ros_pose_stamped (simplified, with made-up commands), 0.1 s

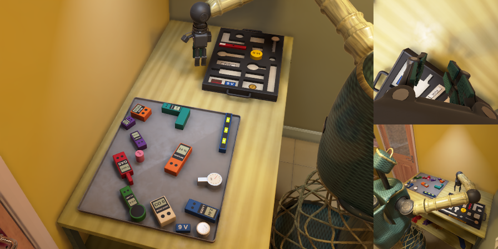R 775 -318 907, 0 -1 -100, 49 -87 1, 51. Base. Camera 326 936 1899, 26 -63 -73, -93 -38 0
pose: {position: {x: 0.7752, y: -0.3177, z: 0.9072}, orientation: {x: 0.967, y: 0.255, z: -0.002, w: 0.004}}
gripper: {position: 0.0506}
base: {forward: 0.0000, left: 0.0000, turn_left: 0.000}

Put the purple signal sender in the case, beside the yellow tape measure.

pose: {position: {x: 0.7943, y: -0.2671, z: 0.9077}, orientation: {x: 0.953, y: 0.302, z: -0.003, w: 0.004}}
